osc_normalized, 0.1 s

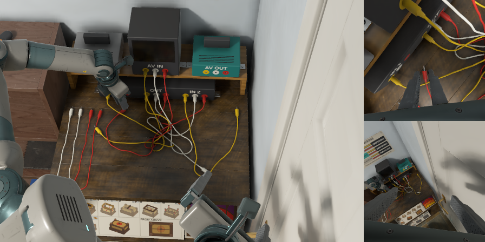R 305 -222 676, 66 30 -69, 5 -93 -36, 128. L 607 459 52, 18 -1 -98, -10 -100 0, 20. Base. Camera -41 -419 1527, 41 38 -83, 66 -75 -1

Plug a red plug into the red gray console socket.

[0.000, 0.000, 0.000, 0.000, 0.000, 0.000, -1.00, -0.019, 0.006, -0.043, 0.000, 0.000, 0.000, 0.69, 0.000, 0.000, 0.000]
